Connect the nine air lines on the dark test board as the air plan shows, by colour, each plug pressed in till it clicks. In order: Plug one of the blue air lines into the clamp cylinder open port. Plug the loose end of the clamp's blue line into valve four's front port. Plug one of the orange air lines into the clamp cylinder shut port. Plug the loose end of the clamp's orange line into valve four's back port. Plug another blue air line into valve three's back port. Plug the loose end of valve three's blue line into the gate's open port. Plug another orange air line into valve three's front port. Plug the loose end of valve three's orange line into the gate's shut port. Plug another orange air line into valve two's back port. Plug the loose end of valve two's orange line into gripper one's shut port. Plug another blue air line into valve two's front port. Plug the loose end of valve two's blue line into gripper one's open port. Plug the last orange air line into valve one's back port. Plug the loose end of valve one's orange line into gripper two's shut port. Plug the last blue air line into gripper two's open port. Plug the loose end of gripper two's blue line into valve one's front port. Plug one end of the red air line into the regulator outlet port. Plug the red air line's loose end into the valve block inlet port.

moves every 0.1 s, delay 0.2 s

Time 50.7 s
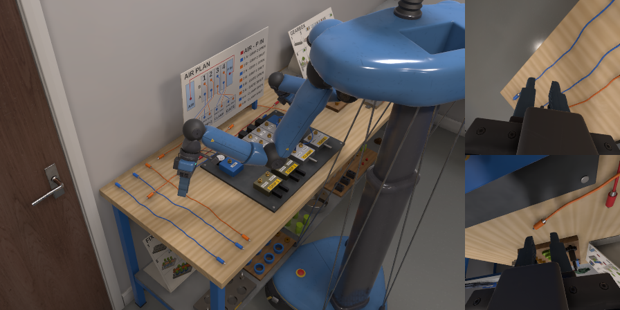C542 R583809682547581536439500579024e623747620 L463783512481591464512539591024e544767544

hold
R502491501500506501500
R503481503501513502500
R503475504501517501500
R502473504500518500500
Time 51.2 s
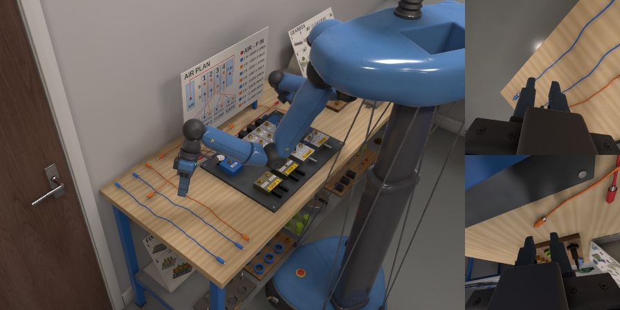C542 R584806682548581533444499583024e623746620 L463783512481591464512539591024e544767544

R501474505499517499500
R501478506498514499500
R501483506498512499500
R501488505499509499500
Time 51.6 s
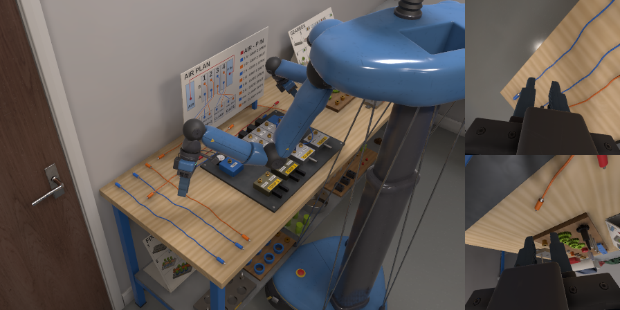C542 R584795684555581520467499594024e618738627 L463783512481591464512539591024e544767544

R501493503500505500500
hold
hold
hold
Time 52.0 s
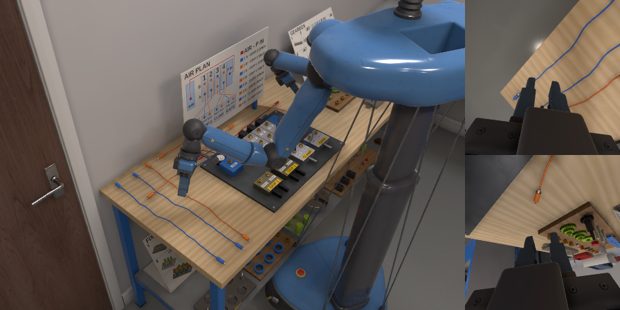C542 R585791686557581513478500597024e615729632 L463783512481591464512539591024e544767544

R500502500 L500502500
R500508500e499507501 L500508500e500509500
R500516500e499516501 L500517500e500517500
R500523500e499519501 L500523500e501522500
R500525500e498517501 L500524500e502521500
